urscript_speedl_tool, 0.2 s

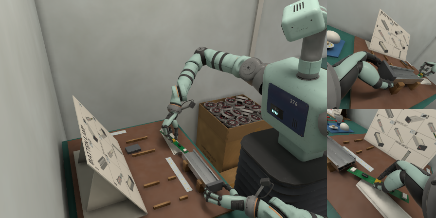R 40 654 895, 26 91 -33, -83 3 -56, 4, tips 14 27 104, 13 49 106, 5 38 53. L 174 656 618, -37 25 90, 93 2 37, 54, tips 13 -6 105, 17 -73 105, 4 -73 105. Base. Camera 1532, 0 49 87, 100 0 0

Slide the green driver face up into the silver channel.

speedl(in_tool([0.001, 0.002, -0.001, -0.05, 0.03, 0.02]), a=5) # right
rq_move(255) # right
set_thumb([0.000, 0.000, 0.000]) # right
set_index([0.000, 0.000, 0.000]) # right
set_middle([0.000, 0.000, 0.000]) # right
speedl(in_tool([0.000, 0.000, 0.000, 0.00, 0.00, 0.00]), a=5) # left
rq_move(133) # left
set_thumb([0.000, 0.000, 0.000]) # left
set_index([0.000, 0.000, 0.000]) # left
set_middle([0.000, 0.000, 0.000]) # left
set_base([0.000, 0.000, 0.00])
